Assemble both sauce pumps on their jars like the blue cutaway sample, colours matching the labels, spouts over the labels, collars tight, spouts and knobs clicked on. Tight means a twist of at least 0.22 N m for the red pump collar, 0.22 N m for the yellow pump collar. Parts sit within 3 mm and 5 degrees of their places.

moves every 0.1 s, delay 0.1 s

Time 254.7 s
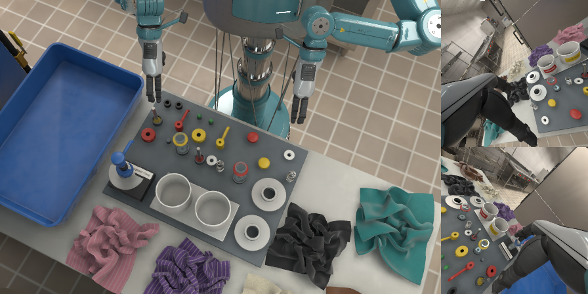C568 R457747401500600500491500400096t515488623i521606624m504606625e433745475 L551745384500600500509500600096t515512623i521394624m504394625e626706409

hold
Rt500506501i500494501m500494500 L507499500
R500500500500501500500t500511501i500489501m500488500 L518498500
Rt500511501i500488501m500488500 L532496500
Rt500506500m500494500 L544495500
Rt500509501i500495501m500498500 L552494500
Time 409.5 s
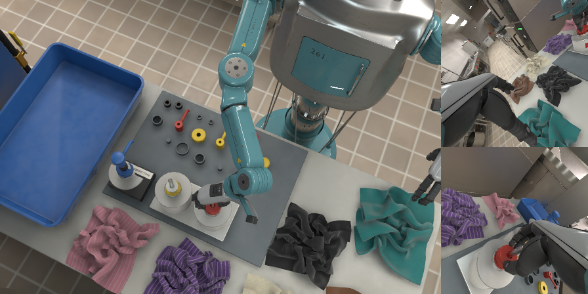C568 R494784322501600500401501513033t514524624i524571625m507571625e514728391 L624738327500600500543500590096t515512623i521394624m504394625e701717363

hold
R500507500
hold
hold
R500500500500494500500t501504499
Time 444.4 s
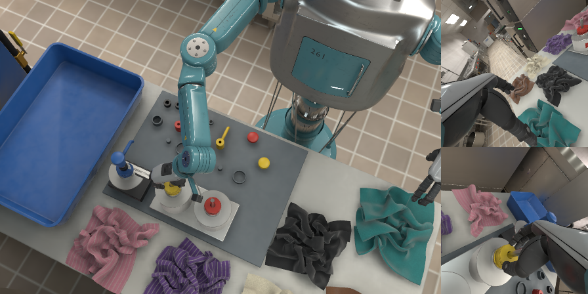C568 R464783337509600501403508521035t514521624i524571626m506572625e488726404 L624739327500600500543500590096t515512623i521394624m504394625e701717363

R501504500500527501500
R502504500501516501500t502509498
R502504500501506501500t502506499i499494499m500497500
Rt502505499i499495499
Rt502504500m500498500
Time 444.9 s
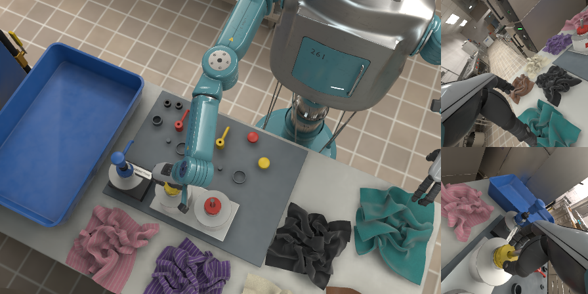C568 R464783337509600499411508545034t514522624i524571626m507571625e500726397 L624738327500600500543500590096t515512623i521394624m504394625e701717364

R501504499
R501499499500496501500t501504500i499496500
R501493499500491501500t501502500i499499500m499500500
R500492499500491501500t501499500i499501500m500501500
Rt500497500m500502500
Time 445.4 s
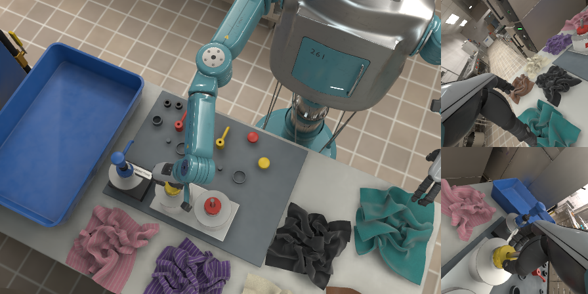C568 R464782337508600500407507537032t515524624i524571626m506571625e494725400 L623738327500600500543500590096t515512623i521394624m504394625e701717364

R500498500i500503499
hold
Ri500501500
R499500500499493500500t500501500
R499500499499477500500t500506499i500498500m500498499
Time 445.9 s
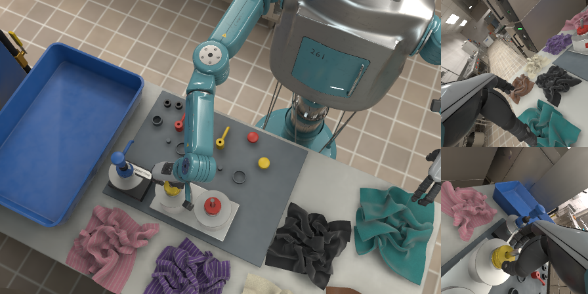C568 R464781336507600500406507532037t515521624i523574625m506573625e492725401 L624738327500600500543500590096t515512623i521394624m504394625e701717364

R500500500500463500500t500501500m500498500e462496529
R500500500500453500500t500504500i500498500m500498500
R500500500500447499500t500498501i500501501m500501501
R501500500500444499500t500501500i500500501m500499500
R501500500500443499500t500498500i500499500m500500501e474498535
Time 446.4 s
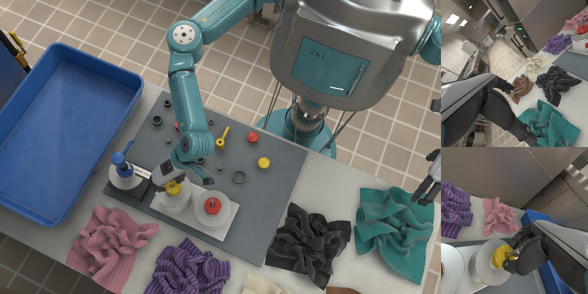C568 R464781336505600506413507451033t515524624i524573626m506571625e473724419 L624738327500600500543500590096t515512623i521394624m504394625e701717364

R500500500500444500500
R500500500500446500500
R500501500500448499500
R500500499499451499500m500500499
R499500499499454499500
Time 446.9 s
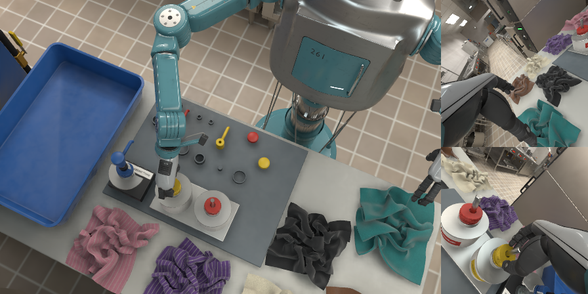C568 R464781337497600508490508401033t515523624i523571625m506571626e467726429 L624738327500600500543500590096t515512623i521394624m504394625e701717364

R499500500500454499500
R500500500500454500500
R501504499499466500500
R501511500500489500500
R500512500500514500500e494500509
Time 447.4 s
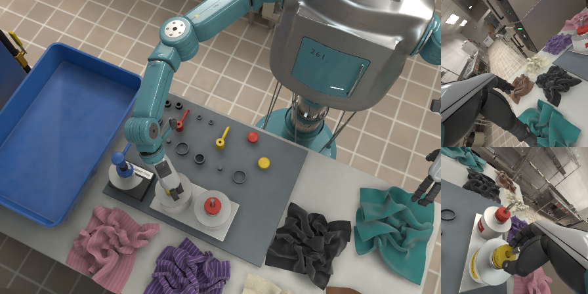C568 R464783336495600505549507413033t515523624i523571625m506571625e472730422 L624739326500600500543500590096t515512623i521394624m504394625e701717364

R498508501501532501500
R498507502501541501500
R499507501500544500500t501502500i500498500
R499506501500545500500t502506499i500496499m500497499e496501508
R499506501500547500500t502508499i500495499e502510499
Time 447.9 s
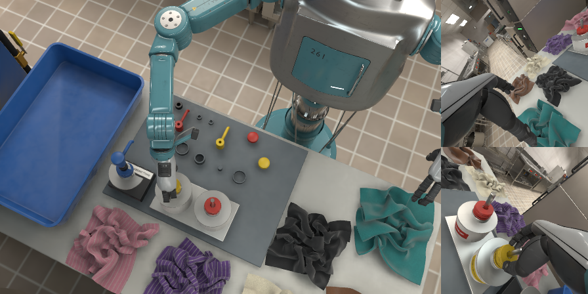C568 R464783336499600508483507402034t514523624i524572625m506572625e468726428 L624739327500600500543500590096t515512623i521394624m504394625e701717364

R499506501500552500500m500496499
R499506501500556500500
R500506501500558501500
R500506501500559501500
R500506501500559501500
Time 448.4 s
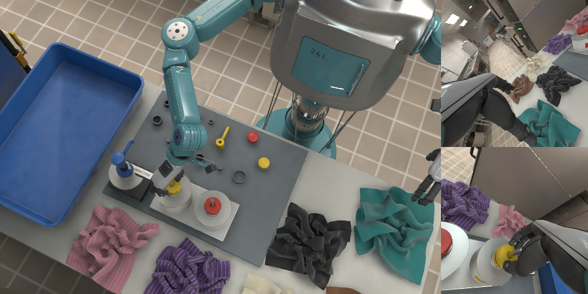C568 R464783336507600505409508460033t513523624i525571625m506572625e475729417 L624738327500600500543500590096t515512623i521394624m504394625e701717364

R500506501500554501500e536498462
R501505501500543502500
R501505500500534502500
R501505500501530501500t502505500i499496500m500497500
R501505500501524501500
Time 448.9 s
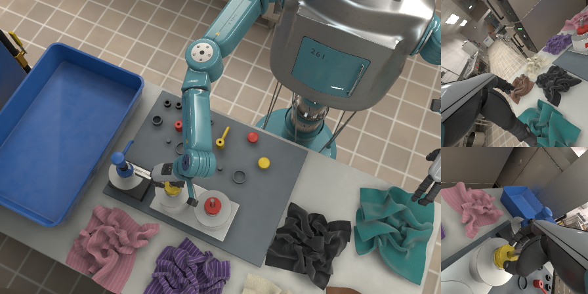C568 R464783337509600500406508534033t513523624i525571625m506572625e493728401 L624738327500600500543500590096t515512623i521394624m504394625e701717363

R501505500500514501500
Rt502503499i499497499m500498499
Rt502501500
Rt502500500i499498499m500499500
R501503499501498501500
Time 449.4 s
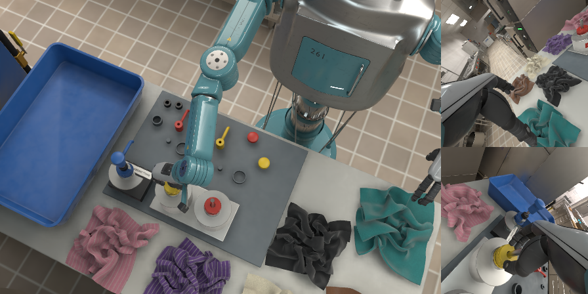C568 R464783337508600499411508545033t514524624i524572625m506572625e499727397 L624738327500600500543500590096t515512623i521394624m504394625e701717364

R501497499500493501500t502499500i500499500
R500492499500490501500t501498501i499500500m500501500
Rt500497501i500501500
hold
hold
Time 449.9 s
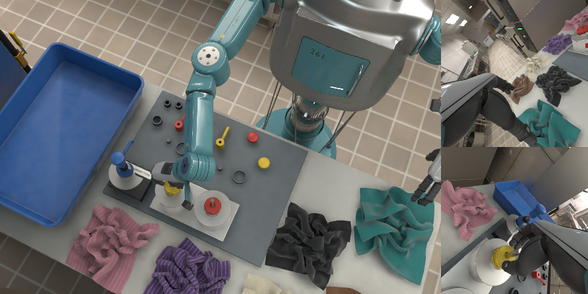C568 R464781337508600500407507536037t515521625i524573625m507573625e494727400 L624738327500600500543500590096t515512623i521394624m504394625e701717364

hold
hold
hold
R500499500
hold
hold
